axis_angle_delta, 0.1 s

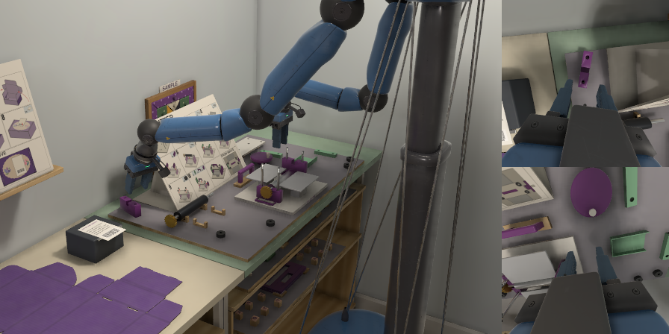R 449 -158 125, 0 0 -100, 0 -100 0, 38. L 650 395 118, 39 -12 -91, -29 -96 0, 46. Base. Camera -625 1845 1001, 47 -79 -39, -86 -52 1

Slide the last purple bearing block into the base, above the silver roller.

right position: 0.0 0.1 -0.5
left position: 0.0 0.0 -0.5
base: 0.0 0.0 0.0
